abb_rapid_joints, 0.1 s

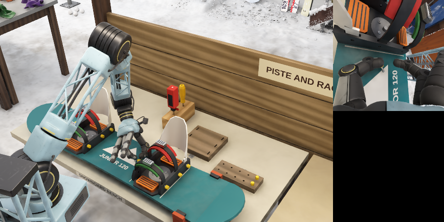R joints 26 47 28 116 -49 80 -134, 476 -168 86, -59 -50 -63, -80 29 52, 22, tips 0 -24 158, 30 125 157, 0 22 160, -30 125 157. Torso joints 545. Base. Camera -652 -810 1239, 75 33 -58, 36 -93 -6
MoveAbsJ [26.0,46.6,28.5,115.8,-49.1,79.7,-134.4], vmax, fine, tool0;
g_MoveTo 22.4;
Set_thumb [0.0,-23.8,157.8];
Set_index [30.3,124.6,157.1];
Set_middle [0.0,21.9,160.1];
Set_ring [-30.3,124.6,157.1];
Set_torso [544.8];
Set_base [0.0,0.0,0.0];

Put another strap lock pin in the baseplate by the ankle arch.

MoveAbsJ [26.2,45.5,28.8,116.0,-48.5,80.3,-135.1], vmax, fine, tool0;
g_MoveTo 22.3;
Set_thumb [0.0,-23.5,157.7];
Set_index [30.3,124.3,157.6];
Set_middle [0.0,22.1,160.0];
Set_ring [-30.3,125.0,157.3];
